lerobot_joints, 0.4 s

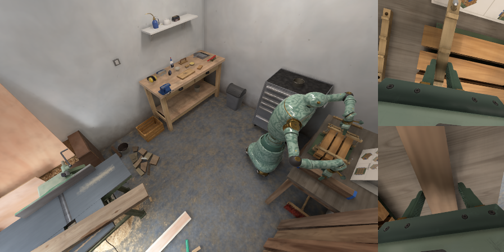R joints 82 62 -71 105 119 -114 -99, 491 -331 878, -1 0 -100, -1 -100 0, 75. L joints 111 50 -92 129 110 -104 -68, 473 182 974, 37 0 -93, -1 -100 0, 23. Torso joints 247. Base. Camera 156 -1453 2236, -51 41 -75, 69 72 -8
{"right_j1.pos": 81.7, "right_j2.pos": 61.5, "right_j3.pos": -71.4, "right_j4.pos": 105.4, "right_j5.pos": 119.1, "right_j6.pos": -114.3, "right_j7.pos": -99.4, "right_grip.pos": 68, "left_j1.pos": 111.3, "left_j2.pos": 49.8, "left_j3.pos": -91.8, "left_j4.pos": 129.4, "left_j5.pos": 109.6, "left_j6.pos": -104.3, "left_j7.pos": -67.7, "left_grip.pos": 21, "t1.pos": 247.1, "forward.pos": 0.0, "left.pos": 0.0, "turn_left.pos": 0.0}

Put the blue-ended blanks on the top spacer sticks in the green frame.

{"right_j1.pos": 77.8, "right_j2.pos": 57.3, "right_j3.pos": -70.7, "right_j4.pos": 98.5, "right_j5.pos": 112.7, "right_j6.pos": -110.1, "right_j7.pos": -104.9, "right_grip.pos": 68, "left_j1.pos": 105.5, "left_j2.pos": 50.0, "left_j3.pos": -93.3, "left_j4.pos": 130.0, "left_j5.pos": 101.6, "left_j6.pos": -101.6, "left_j7.pos": -67.8, "left_grip.pos": 12, "t1.pos": 247.2, "forward.pos": -0.1, "left.pos": 0.0, "turn_left.pos": 0.0}
